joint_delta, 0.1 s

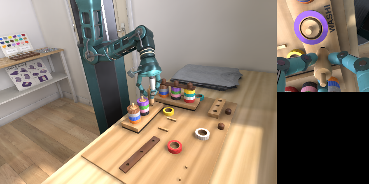R joints -51 -15 129 -33 -91 -129, 274 146 93, -1 0 -100, -99 13 1, 22, tips 0 -19 152, 16 9 152, -17 10 152. Torso joints 724. Base. Camera 893 -65 436, -87 22 -45, 29 95 -10

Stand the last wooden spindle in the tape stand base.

R500499498500502501485t500508496i488493494m512494494 B500500500
